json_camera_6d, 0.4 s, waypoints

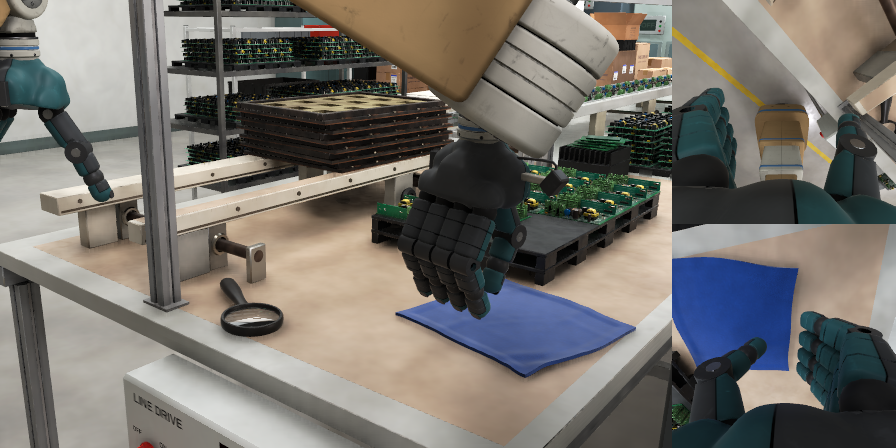R 169 71 877, -2 96 28, -78 16 -61, 47, tips 0 -40 181, 43 33 183, 14 33 183, -14 33 183, -43 33 183. L -436 -54 1007, -1 96 28, 100 -1 7, 156, tips 0 97 180, 43 -93 183, 14 -93 183, -14 -93 183, -43 -93 183. Camera 395, 0 -96 -28
{"right": {"position": [0.169, 0.071, 0.877], "rotation": [0.625, 0.230, -0.746, -0.780, 0.157, -0.605], "gripper": 0.047, "thumb": [0.000, -0.040, 0.181], "index": [0.043, 0.033, 0.183], "middle": [0.014, 0.033, 0.183], "ring": [-0.014, 0.033, 0.183], "little": [-0.043, 0.033, 0.183]}, "left": {"position": [-0.436, -0.054, 1.007], "rotation": [-0.075, -0.275, 0.958, 0.997, -0.015, 0.074], "gripper": 0.156, "thumb": [0.000, 0.097, 0.180], "index": [0.043, -0.093, 0.183], "middle": [0.014, -0.093, 0.183], "ring": [-0.014, -0.093, 0.183], "little": [-0.043, -0.093, 0.183]}}

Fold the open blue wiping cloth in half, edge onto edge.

{"right": {"position": [0.168, 0.078, 0.879], "rotation": [0.624, 0.229, -0.747, -0.781, 0.156, -0.605], "gripper": 0.042, "thumb": [0.000, -0.036, 0.180], "index": [0.043, 0.032, 0.183], "middle": [0.014, 0.032, 0.183], "ring": [-0.014, 0.032, 0.183], "little": [-0.043, 0.032, 0.183]}, "left": {"position": [-0.436, -0.054, 1.007], "rotation": [-0.075, -0.275, 0.958, 0.997, -0.014, 0.074], "gripper": 0.156, "thumb": [0.000, 0.097, 0.180], "index": [0.043, -0.093, 0.183], "middle": [0.014, -0.093, 0.183], "ring": [-0.014, -0.093, 0.183], "little": [-0.043, -0.093, 0.183]}}
